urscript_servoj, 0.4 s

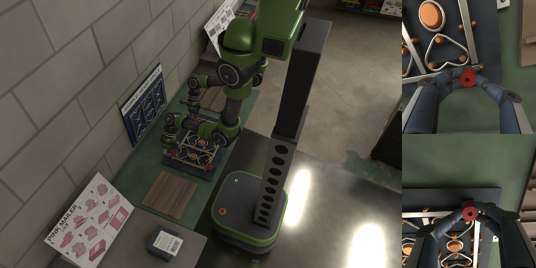R joints -9 2 73 37 -77 84, 445 -108 845, 0 -7 -100, 10 -99 7, 18, tips 0 -18 144, 12 18 146, -12 17 146. L joints -14 0 75 -37 -77 -85, 447 186 845, -3 -7 -100, 31 95 -7, 18, tips 0 17 144, 12 -17 146, -12 -18 146. Torso joints 825. Base. Camera -174 1029 2211, 29 -58 -76, -91 -42 -4
servoj([-0.1536, 0.0418, 1.2742, 0.6508, -1.3354, 1.4653]) # right
rq_move(219) # right
set_thumb([0.000, -0.018, 0.144]) # right
set_index([0.012, 0.018, 0.146]) # right
set_middle([-0.012, 0.017, 0.146]) # right
servoj([-0.2459, 0.0040, 1.3174, -0.6466, -1.3359, -1.4833]) # left
rq_move(219) # left
set_thumb([0.000, 0.017, 0.144]) # left
set_index([0.012, -0.017, 0.146]) # left
set_middle([-0.012, -0.018, 0.146]) # left
set_torso([0.825])
set_base([0.000, 0.000, 0.0000])

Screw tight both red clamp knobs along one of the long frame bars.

servoj([-0.2273, -0.0785, 1.4069, 0.4064, -0.7935, 2.4381]) # right
rq_move(249) # right
set_thumb([0.000, 0.004, 0.134]) # right
set_index([0.012, -0.001, 0.139]) # right
set_middle([-0.012, -0.002, 0.139]) # right
servoj([-0.1757, -0.1176, 1.4444, -0.4009, -0.7865, -2.4534]) # left
rq_move(249) # left
set_thumb([0.000, -0.006, 0.133]) # left
set_index([0.012, 0.000, 0.138]) # left
set_middle([-0.012, 0.001, 0.139]) # left
set_base([0.000, 0.000, -0.0002])
